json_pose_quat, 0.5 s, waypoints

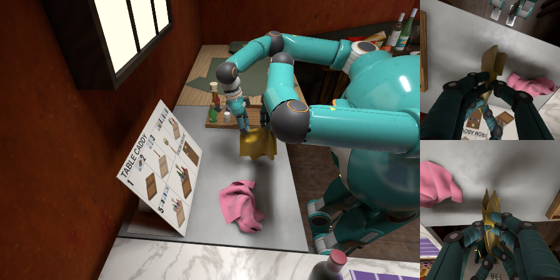R 459 -35 178, -30 1 -95, 0 -100 -1, 0, tips 0 -6 145, 12 7 145, -12 4 146. L 380 -41 197, 9 0 -100, -27 96 -2, 0, tips 0 4 146, 12 -9 146, -12 -7 147. Base. Camera 484 718 711, 11 -78 -61, -99 -11 -4
{"right": {"position": [0.459, -0.035, 0.178], "rotation": [0.003, -0.989, 0.000, 0.150], "gripper": 0.000, "thumb": [0.000, -0.006, 0.145], "index": [0.012, 0.007, 0.145], "middle": [-0.012, 0.004, 0.146]}, "left": {"position": [0.380, -0.041, 0.197], "rotation": [0.043, -0.134, 0.990, -0.005], "gripper": 0.000, "thumb": [0.000, 0.004, 0.146], "index": [0.012, -0.009, 0.146], "middle": [-0.012, -0.007, 0.147]}, "base": [0.000, 0.000, 0.000]}

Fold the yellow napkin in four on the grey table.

{"right": {"position": [0.462, -0.033, 0.181], "rotation": [0.004, -0.992, 0.000, 0.128], "thumb": [0.000, 0.008, 0.138], "index": [0.012, 0.000, 0.142], "middle": [-0.012, -0.007, 0.141]}, "left": {"position": [0.380, -0.037, 0.193], "rotation": [0.031, -0.134, 0.990, -0.003], "thumb": [0.000, -0.005, 0.142], "index": [0.012, -0.004, 0.144], "middle": [-0.012, 0.001, 0.144]}}
